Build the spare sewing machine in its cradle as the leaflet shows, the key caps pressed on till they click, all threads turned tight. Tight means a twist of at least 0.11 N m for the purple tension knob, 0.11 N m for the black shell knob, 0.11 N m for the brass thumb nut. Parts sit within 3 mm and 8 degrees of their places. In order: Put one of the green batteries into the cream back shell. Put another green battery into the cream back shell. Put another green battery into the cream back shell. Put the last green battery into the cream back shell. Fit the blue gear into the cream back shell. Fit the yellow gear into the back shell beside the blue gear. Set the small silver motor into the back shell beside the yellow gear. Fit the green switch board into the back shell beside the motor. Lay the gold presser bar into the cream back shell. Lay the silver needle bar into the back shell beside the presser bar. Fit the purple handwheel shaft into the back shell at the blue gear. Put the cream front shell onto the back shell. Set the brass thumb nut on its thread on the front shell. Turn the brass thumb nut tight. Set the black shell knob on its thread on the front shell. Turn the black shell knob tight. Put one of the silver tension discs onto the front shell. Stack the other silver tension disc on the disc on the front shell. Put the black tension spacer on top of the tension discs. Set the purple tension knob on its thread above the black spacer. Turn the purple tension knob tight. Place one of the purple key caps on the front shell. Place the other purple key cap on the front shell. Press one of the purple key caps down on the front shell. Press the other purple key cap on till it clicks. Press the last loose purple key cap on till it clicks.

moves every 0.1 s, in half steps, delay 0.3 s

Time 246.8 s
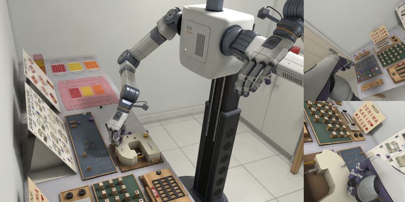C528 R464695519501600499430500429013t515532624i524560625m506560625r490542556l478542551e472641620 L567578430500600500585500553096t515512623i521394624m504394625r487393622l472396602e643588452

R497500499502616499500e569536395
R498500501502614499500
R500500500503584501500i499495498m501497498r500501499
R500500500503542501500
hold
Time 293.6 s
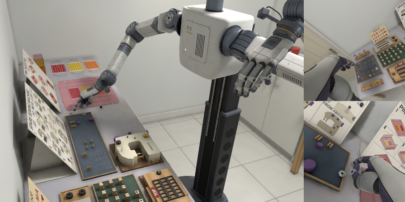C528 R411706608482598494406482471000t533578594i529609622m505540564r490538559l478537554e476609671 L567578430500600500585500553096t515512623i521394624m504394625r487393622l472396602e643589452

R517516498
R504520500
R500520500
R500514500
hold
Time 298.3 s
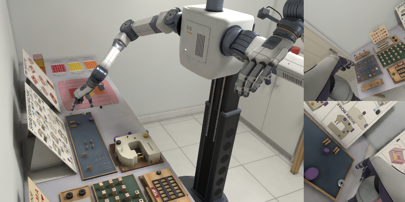C528 R405700601494599513409500459057t516498625i515597626m506544574r491540566l479539559e467606664 L567578430500600500585500553096t515512623i521394624m504394625r487393622l472396602e643589452

Rt501510487i501489486
Rt501513492i501490492
Rt501507497i501496498
Rt500504498i501496498m500500499
Rt500501500i501495500m500500501
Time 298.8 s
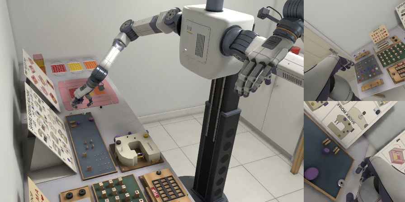C528 R405700601494599513409500459029t516516608i516577608m506544574r491540566l479539559e467606664 L567578430500600500585500553096t515512623i521394624m504394625r487393622l472396602e643589452

Rm500500501
Rt500501500
Ri500498499m500500499
Rt501506498i501494497m500500497r499501498l500500498
Rt500501500i500498500m500500499r499500500l501500500
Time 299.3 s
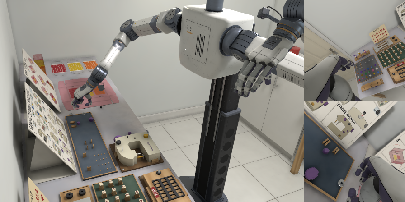C528 R405700601494599513409500459018t517523607i517569608m506544575r491540566l479539559e467606664 L567578430500600500585500553096t515512623i521394624m504394625r487393622l472396602e643589452

Ri499502501m500500501r500500501l500500501
hold
hold
hold
hold
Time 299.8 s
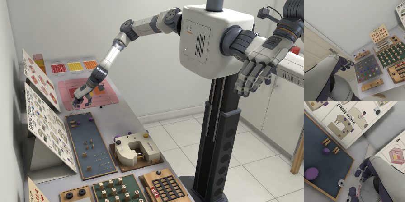C528 R405700601494599513409500459016t517525606i517568607m506543574r490540566l479539560e467606664 L567578430500600500585500553096t515512623i521394624m504394625r487393622l472396602e643589452

R499502498
R501504497
R503506496502498499500
R503508496
R503506496503500501500
R503506496
R502506495
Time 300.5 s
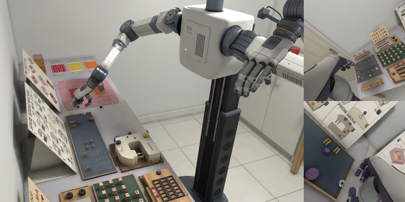C528 R405701601494599514409501458016t517525606i517569607m506544574r490540566l478539560e467607663 L567578430500600500585500553096t515512623i521394624m504394625r487393622l472396602e643589452

R501508497
R501506497
R503506496503500501500
R503506496
R503506496
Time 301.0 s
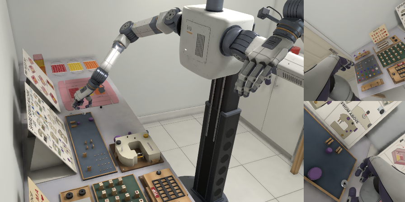C528 R405702600494599514409501458016t517525606i517569607m506544574r490540566l478539560e467608662 L567578430500600500585500553096t515512623i521394624m504394625r487393622l472396602e643589452

R501506497
R501508497503500501500
R501508497
R501508497
R502508499
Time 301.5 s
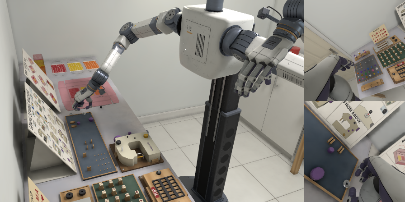C528 R406704599493599516409501458016t517525606i517569607m506544574r490540566l478539560e467610661 L567578430500600500585500553096t515512623i521394624m504394625r487393622l472396602e643589452

R502510499
R500518500
R499524503
R501520502
hold
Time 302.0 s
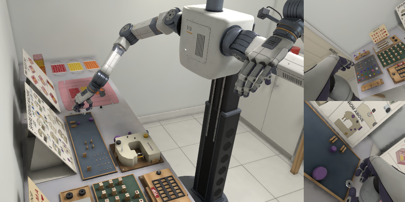C528 R406706599493598517409501458016t517525606i517569607m506544574r490540566l478539560e467612660 L567578430500600500585500553096t515512623i521394624m504394625r487393622l472396602e643589452

hold
hold
R498502501
R498506501
R500508500
R500508500
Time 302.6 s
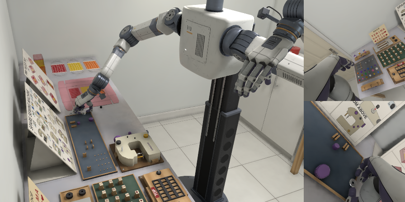C528 R406709599493598517409501458016t517525606i517569607m506544574r490540566l478539560e467613659 L567578430500600500585500553096t515512623i521394624m504394625r487393622l472396602e643589452

R500506500
hold
R500500500
hold
Rt501500501
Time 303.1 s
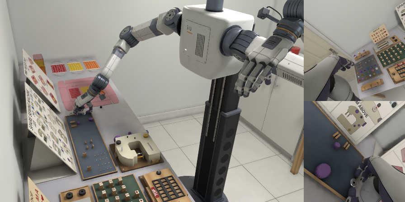C528 R406711599493598517409501458016t517525606i517569607m506544574r490540566l478539560e467614659 L567578430500600500585500553096t515512623i521394624m504394625r487393622l472396602e643589452

hold
hold
hold
Rt501505500i501495500
hold
Ri501495500
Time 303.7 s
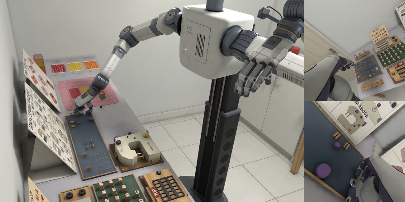C528 R406710599493598517409501458016t517525607i517569607m506544574r490540566l478539560e467614659 L567578430500600500585500553096t515512623i521394624m504394625r487393622l472396602e643589452

Ri500495500
Rt500502500
Ri500495500
Rt500503500i501495500
Rt500499500i500499500
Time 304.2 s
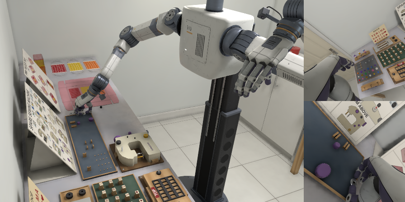C528 R406711599493598517409501458007t518530607i518561608m506544574r490540566l478539560e467614659 L566578430500600500585500553096t515512623i521394624m504394625r487393622l472396602e643589452

Rt500502498i500498498m500500498r500500499l500500499
R501504502t500503498i500497498m500500497r500500497l501500497
Rt500505498m500500497
Rt500504499i501496499m500500497r500500497l501500497
R498504501m500500497r500500497l500500498
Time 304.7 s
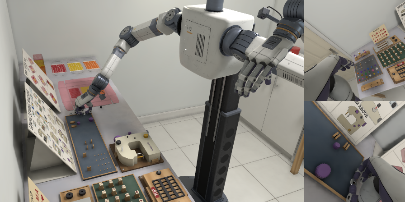C528 R406711599493598517409501458006t518531606i518560607m506544573r490540565l479539559e467614659 L567578430500600500585500553096t515512623i521394624m504394625r487393622l472396602e643589452

Rm500500497r500500497l500500498
Rm500500497r500500497l500500498
hold
Rm500500497r500501498l500501498
R498500501
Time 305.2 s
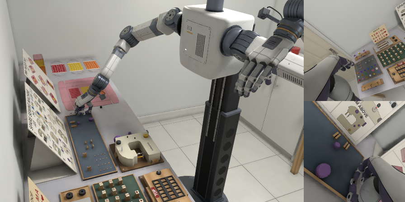C528 R406710599493598517409501458005t518532607i518560608m506544567r490540560l479539554e467614659 L567578430500600500585500553096t515512623i521394624m504394625r487393622l472396602e643589452

R498496501
R500492500m500501499r499501499l500501499
R504480494
R509466486
R523448466
R538436442
